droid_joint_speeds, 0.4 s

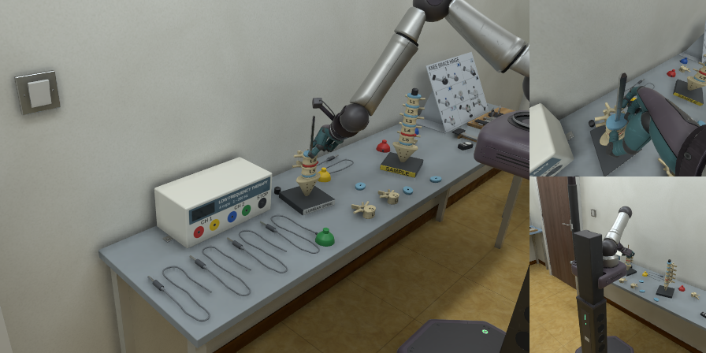R joints -20 62 24 94 75 -55 4, 590 257 173, 44 29 -85, 55 -84 0, 31, tips 16 15 107, 16 79 108, 6 44 74, -10 41 65, -21 39 59. Torso joints 794. Base. Camera -308 1357 817, 62 -63 -46, -70 -72 4

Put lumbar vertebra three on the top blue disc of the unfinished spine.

[0.07, -0.29, 0.03, 0.50, -0.07, -0.04, 0.25, 0.67, 0.000, 0.000, 0.000, 0.000, 0.000, 0.000, 0.000, 0.000, 0.000, 0.000, -0.002, 0.003, 0.000, 0.000, 0.000, 0.000, 0.000, 0.000, 0.000]
